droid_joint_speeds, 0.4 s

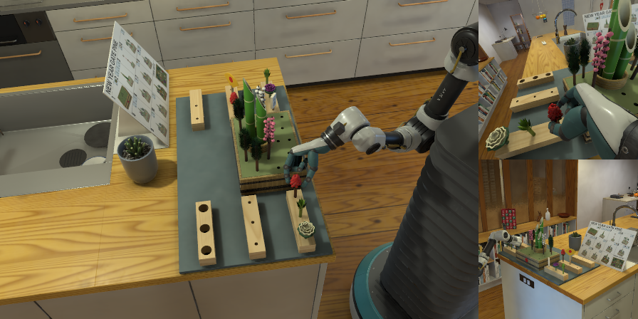R joints 3 6 120 -6 -69 73, 505 -267 114, 58 41 -71, 58 -82 0, 17, tips 15 24 124, 16 68 125, 6 44 68, -10 40 61, -21 40 55. Torso joints 448. Base. Camera 994 333 1054, -31 -60 -74, -85 52 -6

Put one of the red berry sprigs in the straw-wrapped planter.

[0.12, 0.02, 0.13, 0.03, -0.25, -0.02, 0.98, 0.000, 0.000, 0.000, 0.000, 0.000, 0.000, 0.000, 0.000, -0.007, 0.000, 0.002, -0.007, -0.002, 0.001, -0.006, 0.000, 0.000, 0.000, 0.000]
